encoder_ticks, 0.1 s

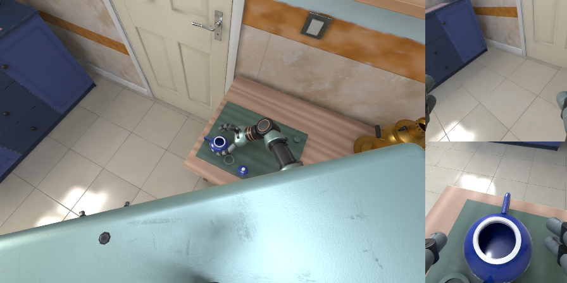R joints -2 7 76 57 -65 1, 444 -129 85, 26 68 -68, 93 -36 0, 107, tips 0 -63 146, 12 61 147, -12 61 147. L joints -50 15 92 45 26 49, 250 374 103, 88 21 -42, 8 -95 -30, 126, tips 0 75 145, 12 -74 147, -12 -74 147. Torso joints 888. Base. Camera 109 -13 867, 40 -9 -91, -22 -98 0
2022,2128,2918,2694,1304,2063,107,0,-63,146,12,61,147,-12,61,147,1482,2217,3094,2556,2342,2605,126,0,75,145,12,-74,147,-12,-74,147,888,0,0,2048

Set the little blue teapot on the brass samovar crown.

2041,2122,2850,2707,1331,2017,107,0,-63,146,12,61,147,-12,62,147,1482,2217,3094,2556,2342,2605,126,0,75,145,12,-74,147,-12,-74,147,888,0,0,2048
